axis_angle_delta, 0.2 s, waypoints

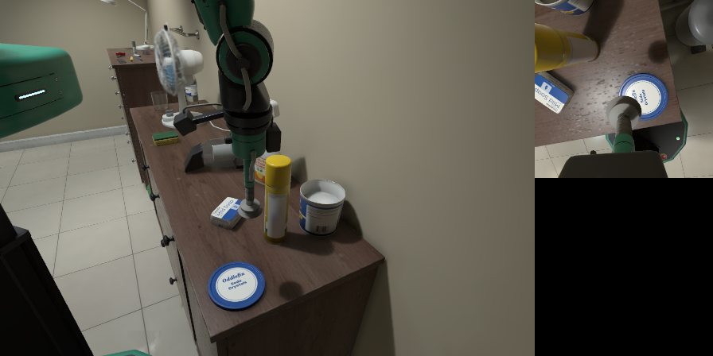R 372 262 174, -4 13 -99, 56 -82 -13, 40. Camera 525 -135 497, -25 82 -52, 95 30 2

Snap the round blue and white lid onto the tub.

position: -0.3 -2.5 -3.6; rotation: 0.22 -0.02 0.98 9.2
